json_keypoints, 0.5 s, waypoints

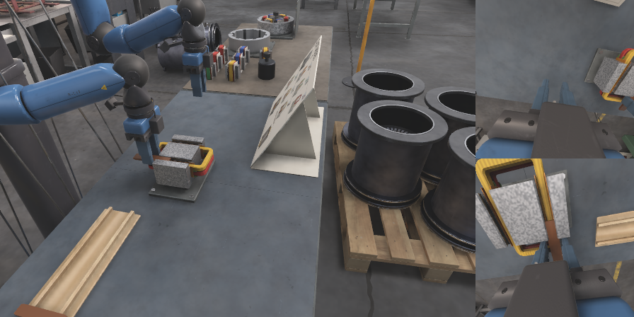R 331 -103 100, 0 0 -100, -14 -99 0, 29. L 413 148 167, 0 0 -100, -13 -99 0, 25. Base. Camera 640 -744 583, -10 79 -60, 99 11 -3
{"right": {"points": [330.3, -103.1, 219.8, 333.9, -78.3, 99.9, 327.1, -127.1, 99.7]}, "left": {"points": [413.5, 148.3, 287.0, 410.1, 125.7, 167.1, 416.1, 170.3, 167.0]}, "base": [0.0, 0.0, 0.000]}

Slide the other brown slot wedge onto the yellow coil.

{"right": {"points": [262.6, -88.4, 219.8, 266.3, -63.8, 99.9, 259.5, -112.5, 99.8]}, "left": {"points": [413.3, 148.4, 287.1, 410.0, 125.8, 167.2, 416.1, 170.4, 167.0]}, "base": [0.1, 0.1, 0.000]}
